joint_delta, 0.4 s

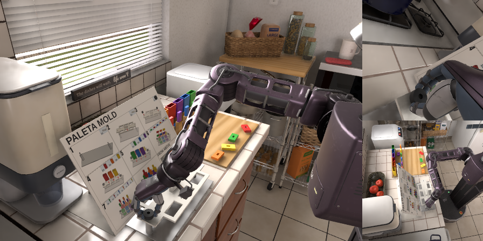R joints 98 13 -115 102 52 -57 88, 503 77 78, 0 0 -100, 94 34 0, 20, tips 13 22 104, 20 54 105, 6 55 105, -8 35 48, -18 34 44. Torso joints 729. Base. Camera 292 555 643, 23 -85 -48, -96 -28 3

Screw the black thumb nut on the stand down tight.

R491477513495500417589485t503530487i497484494m499486494r500500500l500500500 B500500500
